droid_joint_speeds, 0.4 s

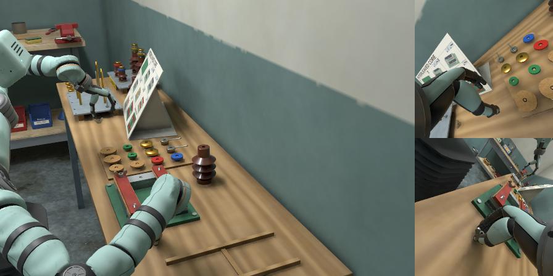R joints 47 70 -24 111 135 -95 -26, 461 -231 813, 0 0 -100, -11 99 0, 9, tips 13 26 105, 18 46 105, 4 50 106. L joints 121 118 -92 136 -127 83 -141, 453 364 951, 0 0 -100, -97 -25 0, 53, tips 13 -7 104, 17 -72 105, 3 -72 105. Torso joints 124. Base. Camera 250 -1147 1493, 34 85 -40, 93 -37 -2

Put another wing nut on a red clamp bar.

[0.03, 0.02, 0.00, 0.00, 0.03, -0.01, 0.02, 1.00, -0.001, -0.003, 0.000, 0.000, 0.000, 0.000, 0.000, 0.000, 0.000, 0.00, 0.00, 0.00, 0.00, 0.00, 0.00, 0.00, 0.34, 0.000, 0.000, 0.000, 0.000, 0.000, 0.000, 0.000, 0.000, 0.000, 0.000, 0.000, 0.000, 0.000]
